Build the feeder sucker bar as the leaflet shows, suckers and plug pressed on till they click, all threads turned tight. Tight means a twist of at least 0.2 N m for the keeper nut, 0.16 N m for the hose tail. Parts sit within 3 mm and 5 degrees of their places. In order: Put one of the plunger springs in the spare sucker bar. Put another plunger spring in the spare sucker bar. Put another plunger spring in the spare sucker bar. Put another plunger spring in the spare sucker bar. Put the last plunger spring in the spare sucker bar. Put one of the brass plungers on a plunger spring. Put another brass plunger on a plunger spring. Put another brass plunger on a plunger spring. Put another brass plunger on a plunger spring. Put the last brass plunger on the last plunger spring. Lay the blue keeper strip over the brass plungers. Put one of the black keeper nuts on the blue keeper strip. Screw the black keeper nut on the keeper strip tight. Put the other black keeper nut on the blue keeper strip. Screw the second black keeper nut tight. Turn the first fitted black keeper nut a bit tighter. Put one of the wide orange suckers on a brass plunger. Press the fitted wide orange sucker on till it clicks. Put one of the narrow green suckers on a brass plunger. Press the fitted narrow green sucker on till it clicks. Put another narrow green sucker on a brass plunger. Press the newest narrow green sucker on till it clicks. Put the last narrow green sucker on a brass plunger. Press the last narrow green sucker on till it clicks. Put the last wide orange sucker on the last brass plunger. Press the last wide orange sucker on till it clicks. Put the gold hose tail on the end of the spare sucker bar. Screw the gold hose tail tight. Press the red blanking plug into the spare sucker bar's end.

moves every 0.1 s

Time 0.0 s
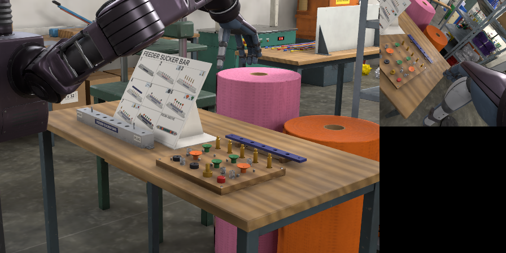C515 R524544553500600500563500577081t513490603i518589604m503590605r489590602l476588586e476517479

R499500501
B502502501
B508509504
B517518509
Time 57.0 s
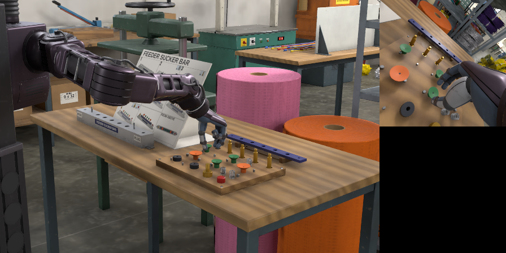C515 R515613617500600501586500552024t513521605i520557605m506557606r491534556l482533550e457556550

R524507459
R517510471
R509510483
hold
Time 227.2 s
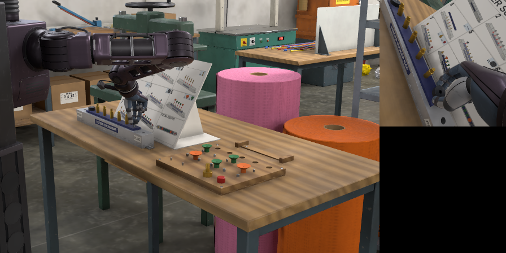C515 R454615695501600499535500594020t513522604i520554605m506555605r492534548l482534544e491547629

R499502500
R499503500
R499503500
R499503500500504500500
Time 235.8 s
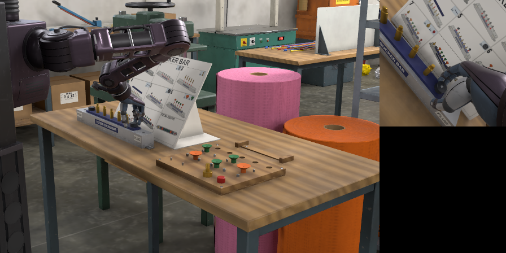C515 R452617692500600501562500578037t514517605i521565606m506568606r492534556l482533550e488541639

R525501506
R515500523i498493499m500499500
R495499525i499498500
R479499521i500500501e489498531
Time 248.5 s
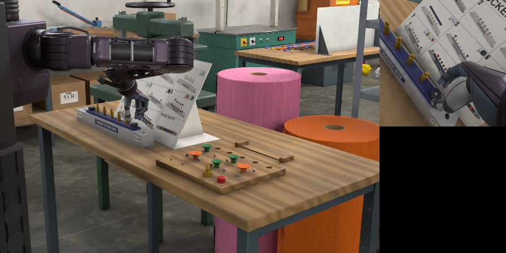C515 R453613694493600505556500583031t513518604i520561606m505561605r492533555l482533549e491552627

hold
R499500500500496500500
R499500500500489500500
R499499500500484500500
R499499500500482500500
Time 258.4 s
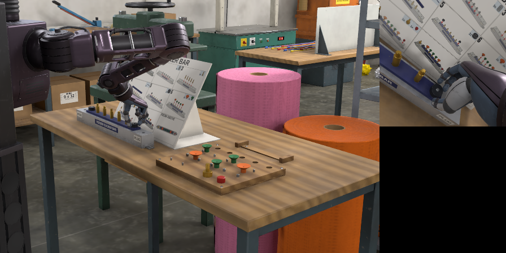C515 R455618693496600507579499561025t512519604i521562606m504552602r491536548l481535543e487544642

Rt500499500m501508502r500498505l501499505
Rt500501500i500499500m500500501r500499504
R499498499r500499504
R497488501499500501500m500497500e498485502
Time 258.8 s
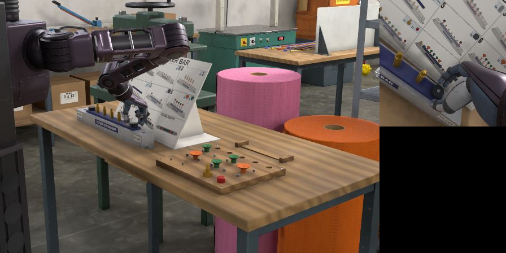C515 R454618694496600507579499562033t513516604i520562605m505563605r492534554l482533549e487544642

R495477504l500500501e496473504
R486471516500495500500e492472512
R476473529500488500500e489477519
R470480537500482500500e485483525
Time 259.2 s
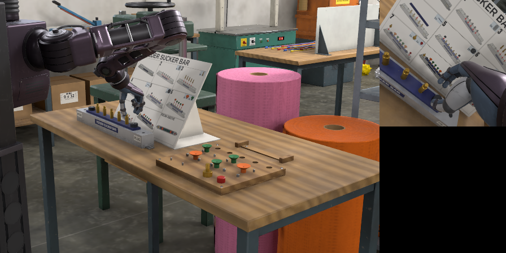C515 R449608700494600506574500567032t513516604i520561605m505562605r492534555l482533549e484534647

R469487538500479500500
R471492535500479500500
R473494533500479500500
R474495531500479500500
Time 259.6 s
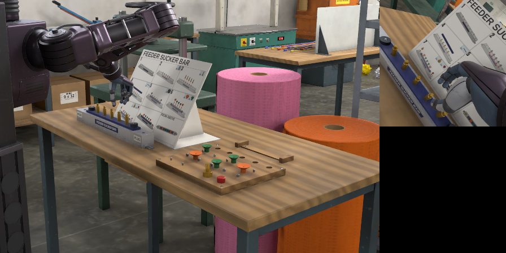C515 R438604714493600503552501585032t513516604i520561605m505562605r492534555l482533549e478531656

R474495531501478500500
R475495531501479500500
R475496531501479500500
R475496531500479500500
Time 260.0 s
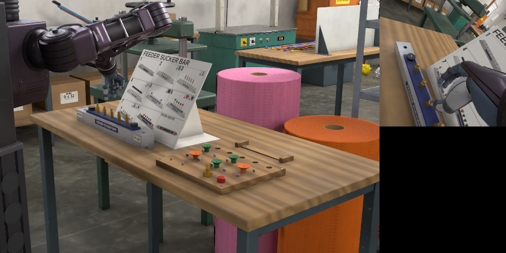C515 R428602727493600502525500597032t513516604i520561605m505562605r492534555l482533549e473530663

R474495532500479501500
R472496533500479501500
R470499536501479500500e473501525
R469508538501481500500e471511527
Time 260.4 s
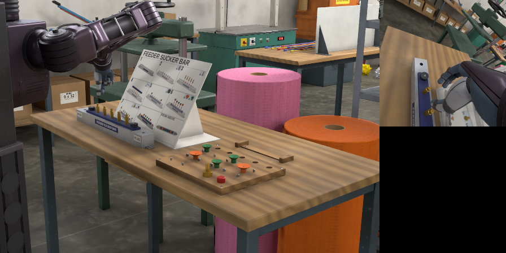C515 R417601740492600499496501600032t513516604i520561605m505562605r492534555l482533549e464530672

R469518538501484500500e470524528
R477525527501490500500e479533521
R488527513e490531511
R497518503e499522503
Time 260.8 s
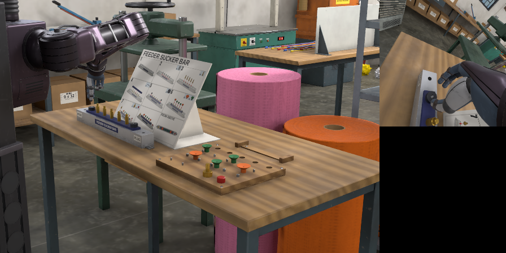C515 R408610752492600498480500598032t513517604i520561605m505562605r492534555l482533549e455540680

R499508500
R499501499500500500500
R499500499
hold
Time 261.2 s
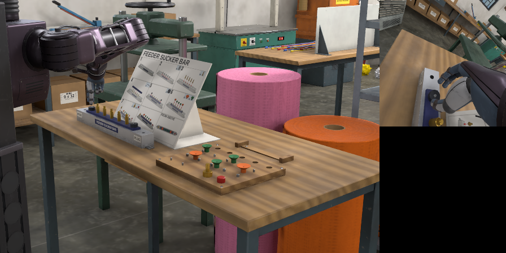C515 R408612752492600498480500598032t513517604i520561605m505562605r492534555l482533549e455543680

hold
R500504499
R501508499
R501511499
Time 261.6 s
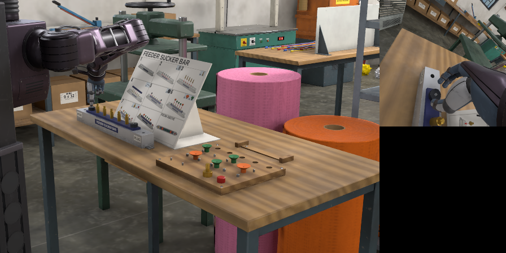C515 R409614752492600498480500598032t513517604i520561605m505562605r492534555l482533549e455544680

R500511499
R498509499
R498506499
hold
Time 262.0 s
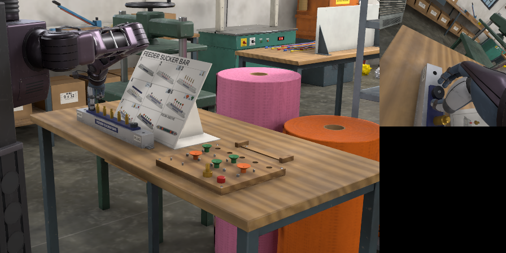C515 R409617751492600498480500598032t513517604i520561605m505562605r492534555l482533549e455547680

hold
R499500500
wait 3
Rt500504500i500495500m500495500
hold
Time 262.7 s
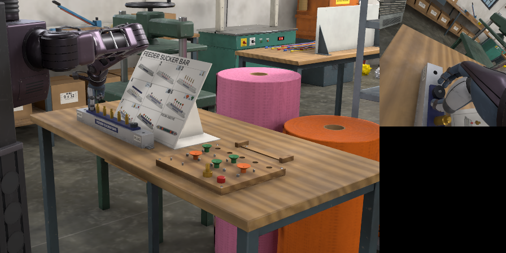C515 R409618752492600498480500598031t513517604i520560605m505561605r492534555l482533549e455547680

Rt500504500i500495500m500495500
Rt500504500i500495500m500495500
Rt500504500i500495500m500495500
Ri500495500m500499500
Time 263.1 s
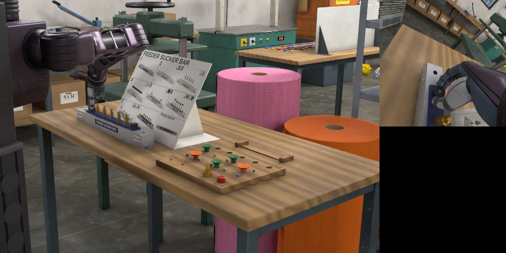C515 R409618752492600498480500598021t513521605i521554606m506555606r492534555l482533549e455547680

Rt500506499i499497499m500496498
Rt502520494i498491497m499490496r500500498l500500499
Rt503531487i497485494m499484492l500500498
Rt504532485i497484493m499483492r500500497l501500498
Rt504533484i497482493m499482491l501500498
Rr500500498l501500498
Rr500500498
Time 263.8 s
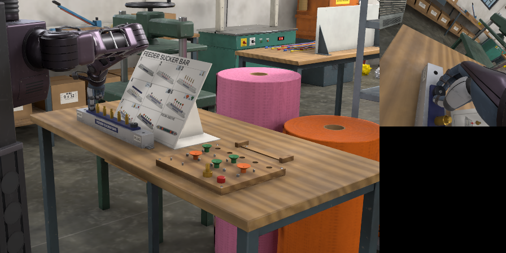C515 R408618751492600498480500598017t512524604i519553605m503554605r492534552l483533547e455547680

Rr500500498l500500498
R500499500500501500500
R500499500500504500500t504532485m502483492r500500498l500500498
R500499500500508500500
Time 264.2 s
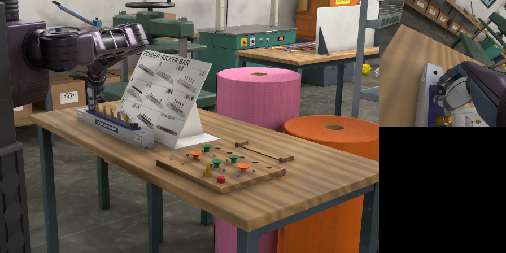C515 R409618751492600499483500599017t512524604i520554605m502553605r492533550l482533544e455547680

R500500500500510499500
R500500500500511499500r500501499l500501499
R500500500500511500500
R500500500500511500500e497498502
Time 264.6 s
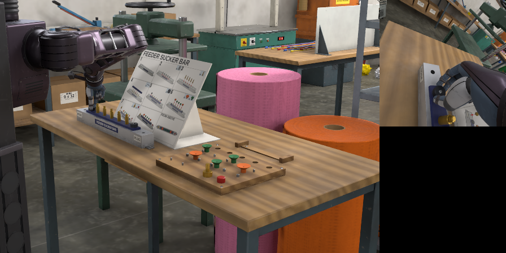C515 R409618751492600500498500600017t511524604i520553605m503554605r492534548l482534543e454548681

R500500500500511500500
R500500500500511500500r500501499l500501499
R500500500500511500500
R500500500500510500500
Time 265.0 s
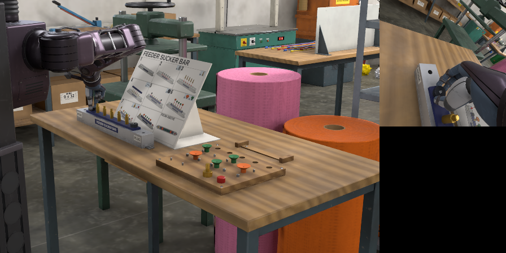C515 R408618752492600501512500599017t510524604i520553605m503554605r492535547l482535543e453548682

R500500500500507500500
Rt507532485r499501499
hold
hold
R501500499500505499500
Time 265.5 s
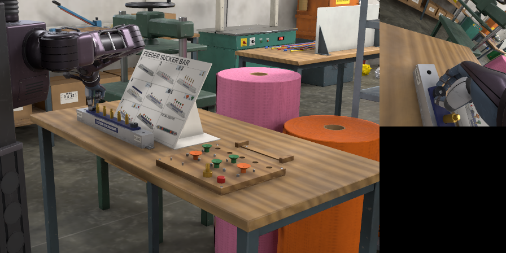C515 R408618752492600502516500599017t509524604i520552605m503554605r491536547l482535542e452548682

R501500499500509499500t509533485
R501500499500512500500
R501500499500511500500
R501500499500508500500
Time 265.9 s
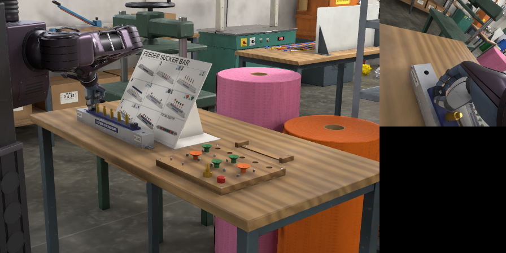C515 R408618752492600503529500596017t510524604i520553605m503554605r491536547l482535542e450549683

hold
hold
R500500499499505500500
R500500499499509500500t509533484i497482492
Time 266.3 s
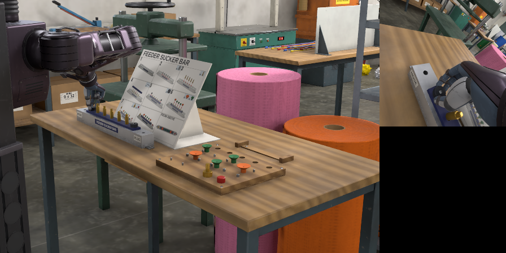C515 R408618752492600503534500594017t509524604i520552605m503554605r491536547l482535542e450549683

hold
R501500499500504500500
hold
hold
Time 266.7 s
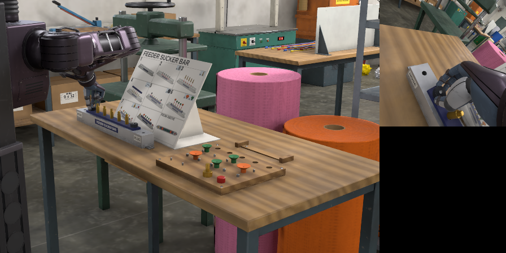C515 R408618752492600503539500592017t509524604i520552605m503554605r491536547l482535542e449550684

R501500499500504500500
R501500499500506500500e496498502
R501500499500506499500t511533484m501482491
hold
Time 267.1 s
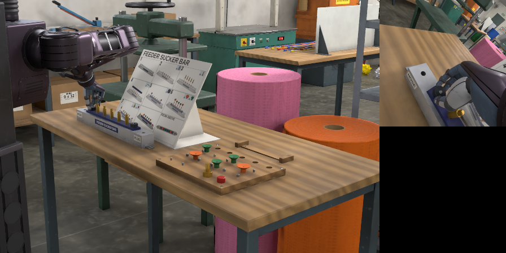C515 R408618752493600504544500590017t509524604i520552605m503554605r491536547l482535542e447549684

hold
hold
R500500499500504500500
R500500499500507500500t512533484i496481492
hold
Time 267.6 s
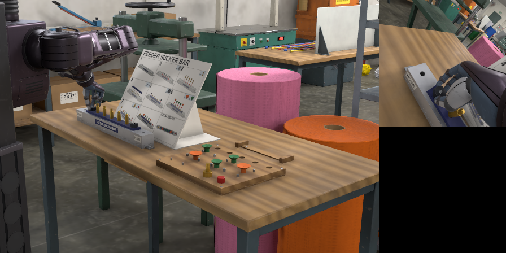C515 R408618752493600504547500588016t509524604i520552605m501553605r491536547l482535542e446550685

hold
Ri501480492m503486493
hold
hold
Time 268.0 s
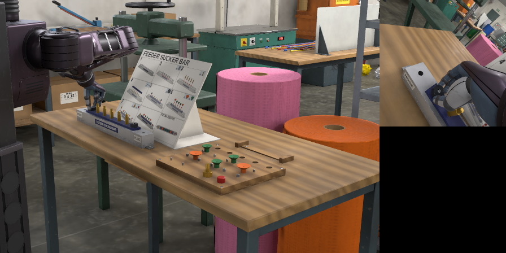C515 R409618751493600504549500587016t512523604i517555606m502550604r491536547l482535542e446550685

R497500500500504500500t508534484m502487494
R497500500500507500500
Rt507534484i499479491m502488494
hold
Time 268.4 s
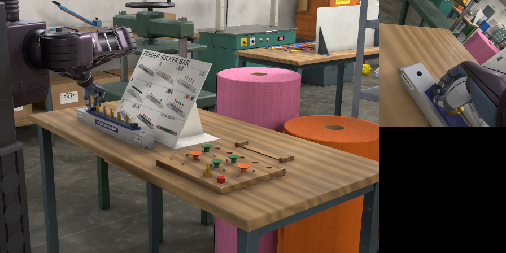C515 R409618751494600505554499584016t512524604i517555606m503551605r491536547l482535542e445550685

R497500501500501501500
Ri503480492m500488494
hold
R495500501500502500500
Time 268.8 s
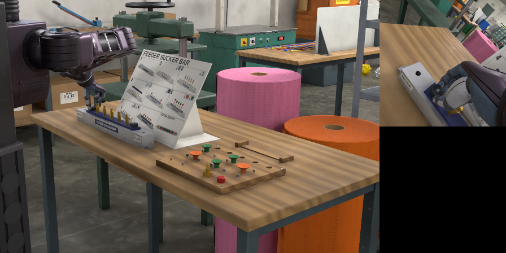C515 R410618751494600505556500583016t513524604i519554605m504549604r491536547l482535542e446550685

R494500502500506500500t506534484i498478491m500490496
R495500502500509500500e492508503
R495500501500511501500i493478490m500489495e495514501
R496500501500509501500t509533484i489480490m500488494e497514500
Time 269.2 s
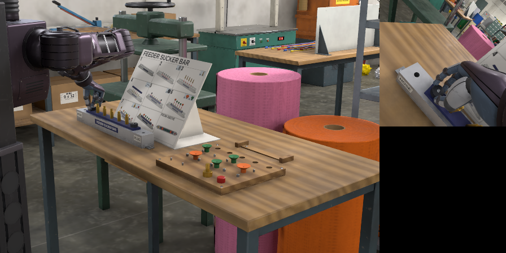C515 R409618751494600505564500576014t509524604i526551605m504551605r491536547l482535542e443553686

Rm501486493
Rt512533484i495479490
hold
Rt512534483m499488494
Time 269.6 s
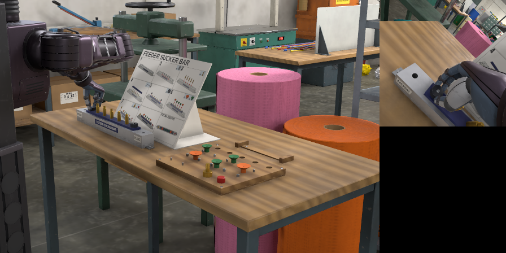C515 R410618751494600505568500573015t509524604i522552605m507551605r491536547l482535542e443555686

R494500501500500500500
R494500501500504500500t512534483i493478489e495506501
R495500501500508500500
R496500501500510500500
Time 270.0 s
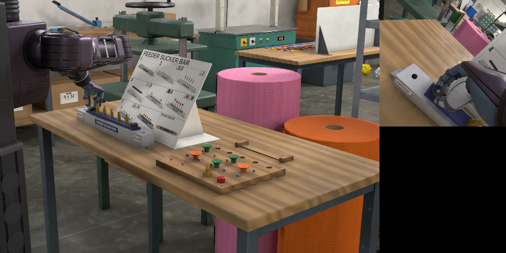C515 R410618751495600505572500569016t509524604i518553605m506551605r491536547l482535542e442556686

R495500502501510501500t514534483i499480491e488495505
R495500502501507501500i500481492e491493504
R495499502
R495499503500501500500t515534483i497479491
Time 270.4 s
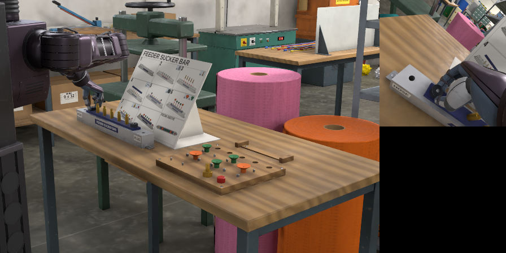C515 R410618751495600507578500562015t509524604i517554605m506551605r491536547l482535542e439555687

hold
Ri501481492
Ri503483494
R494500504500502501500i502482493m499492497
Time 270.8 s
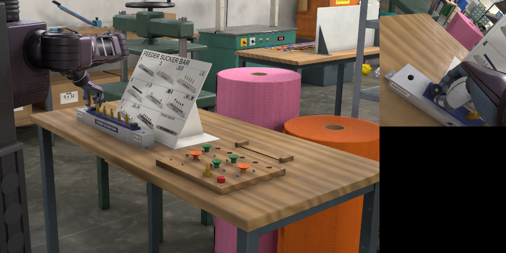C515 R410618750496600506579500561013t511525604i517553605m506548604r491536547l482535542e439555687

R494500504501505501500t506532485m499489494e492492503
R494500504501508501500e486488506
R494499504501510500500e485488505
R493499504500508501500t510527487i500481493m498489494e487492504
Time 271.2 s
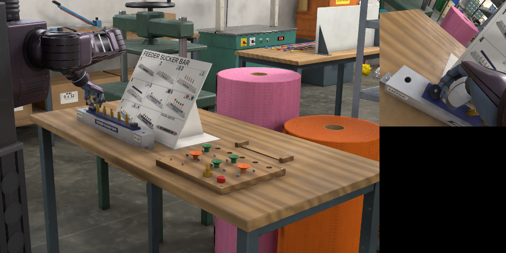C515 R411618751496600507585499552000t506542598i517550604m506545602r491536547l482535542e436551689

Rt509515492i499482493m498488495
Rm499487494
R491499500500499500500t511515492m501486493
Rt511516492i497483493m501485492
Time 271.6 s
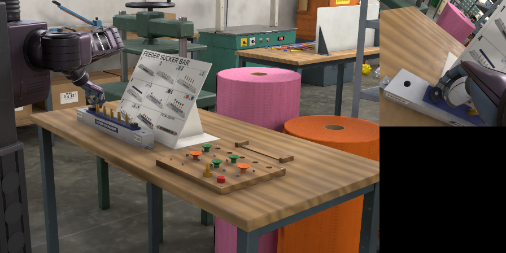C515 R411618751496600507587500549000t504543598i519548605m503546604r491536547l482535542e434550689

R491498500i497482493
R491491500t511516491i497481492m498484491
R491485500t511516491e499487501
R492487499t508506497i495489495m499490494r500500501l500500501e499488500
